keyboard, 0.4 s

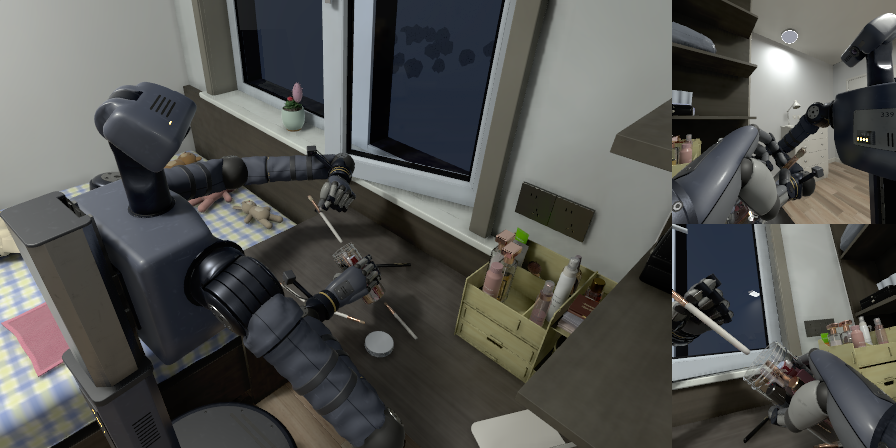R 57 751 879, 31 35 89, 76 -65 -1, 36, tips 15 21 125, 20 81 127, 4 63 125, -12 73 121, -28 82 109. L -40 621 926, -45 50 -74, -40 63 66, 0, tips 17 -36 106, 19 -55 108, 7 -45 65, -10 -42 58, -22 -41 53. Base. Camera 880, 0 57 82, 100 0 0

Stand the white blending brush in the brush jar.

R> x15 ring 0 2 0 L> d9 f3 i1 j1
